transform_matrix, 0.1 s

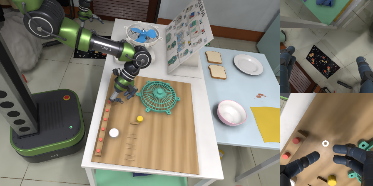R 437 -380 838, 1 0 -100, 94 35 1, 24, tips 0 -21 130, 12 20 130, -12 20 130. L 420 307 749, 37 11 -92, -89 -25 -39, 126, tips 0 75 145, 12 -74 147, -12 -74 147. Base. Camera 258 -885 1578, 28 55 -79, 94 -32 11
right matrix: -0.353 0.936 0.008 0.437 0.936 0.353 0.004 -0.380 0.001 0.009 -1.000 0.838; gripper: 0.024; thumb: 0.000 -0.021 0.130; index: 0.012 0.020 0.130; middle: -0.012 0.020 0.130
left matrix: 0.269 -0.889 0.371 0.420 -0.963 -0.248 0.106 0.307 -0.003 -0.386 -0.923 0.749; gripper: 0.126; thumb: 0.000 0.075 0.145; index: 0.012 -0.074 0.147; middle: -0.012 -0.074 0.147
base: 0.000 0.000 0.000

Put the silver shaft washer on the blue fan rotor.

right matrix: -0.352 0.936 0.008 0.437 0.936 0.352 0.003 -0.380 0.000 0.009 -1.000 0.835
left matrix: 0.270 -0.889 0.371 0.420 -0.963 -0.247 0.108 0.307 -0.004 -0.386 -0.922 0.749
